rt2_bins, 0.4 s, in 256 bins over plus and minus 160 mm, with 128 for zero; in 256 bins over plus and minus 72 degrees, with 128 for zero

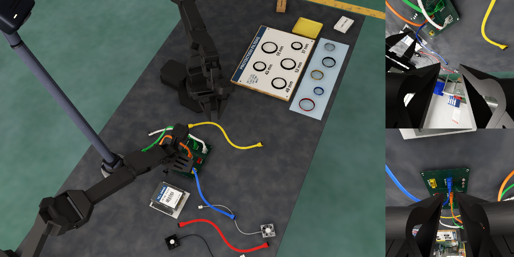R 199 130 72, -2 39 -92, -99 -11 -2, 19. L 238 291 178, 39 -50 -77, 55 80 -24, 29. Camera 643 -285 1234, -35 40 -85, 82 57 -7

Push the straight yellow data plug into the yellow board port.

0 128 117 172 128 128 128 181 107 127 109 134 142 154 142
